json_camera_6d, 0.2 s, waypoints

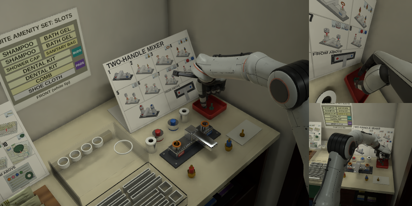R 216 -12 1436, 6 77 64, 32 -62 72, 6, tips 22 47 177, 22 86 179, 9 62 105, -14 57 93, -31 55 84. Base. Camera 964, -6 -77 -64
{"arm": {"position": [0.216, -0.012, 1.436], "rotation": [-0.944, -0.166, 0.284, 0.324, -0.617, 0.717], "gripper": 0.006, "thumb": [0.022, 0.047, 0.177], "index": [0.022, 0.086, 0.179], "middle": [0.009, 0.062, 0.105], "ring": [-0.014, 0.057, 0.093], "little": [-0.031, 0.055, 0.084]}, "base": [0.000, 0.000, 0.000]}

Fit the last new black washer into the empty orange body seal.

{"arm": {"position": [0.216, -0.026, 1.422], "rotation": [-0.947, -0.160, 0.278, 0.316, -0.618, 0.720], "gripper": 0.006, "thumb": [0.022, 0.046, 0.177], "index": [0.022, 0.086, 0.179], "middle": [0.009, 0.062, 0.105], "ring": [-0.014, 0.057, 0.093], "little": [-0.030, 0.055, 0.084]}, "base": [0.000, 0.000, 0.000]}
